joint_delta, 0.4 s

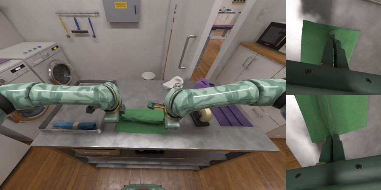R joints 96 35 -99 129 98 -101 40, 403 -111 58, 25 1 -97, 97 -4 25, 2. L joints 91 37 -95 124 98 -103 29, 432 122 53, 25 0 -97, 97 -3 25, 4. Torso joints 299. Base. Head 0 45. Camera 163 0 477, 71 0 -71, 0 -100 0

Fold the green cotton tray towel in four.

R546494535414596494411501 L540483532406586493417502 B500500500 E500500
